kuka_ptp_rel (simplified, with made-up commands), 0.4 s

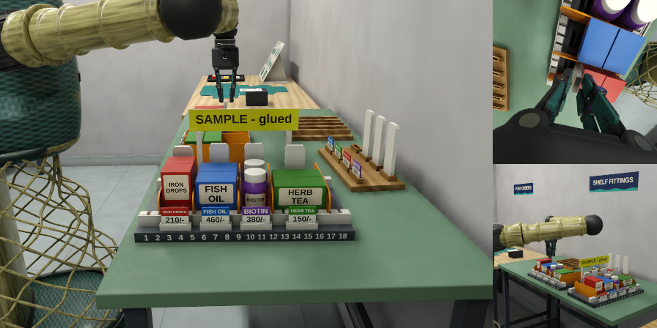R joints 102 51 82 121 -83 -87 -2, 624 -168 157, 0 1 -100, -95 32 0, 19. Torso joints 609. Base. Camera 222 -1395 384, 33 88 -33, 93 -36 -1

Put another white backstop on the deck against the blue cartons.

PTP_REL {A1 1.26, A2 2.97, A3 0.89, A4 -6.75, A5 1.34, A6 -2.85, A7 -9.97}
